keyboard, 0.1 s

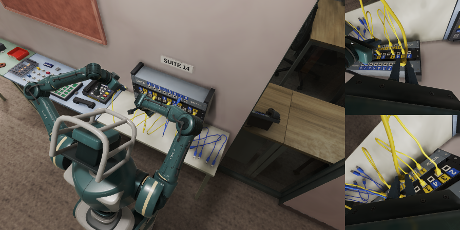R -97 937 706, 10 90 42, -63 -26 73, 14. L -239 801 755, 43 84 34, -62 0 78, 14. Base. Camera 1929, 3 81 59, 100 -4 0

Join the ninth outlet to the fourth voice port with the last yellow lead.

R> d6 f6 s1 i1 q2 l3 x14 L> a1 f5 x14
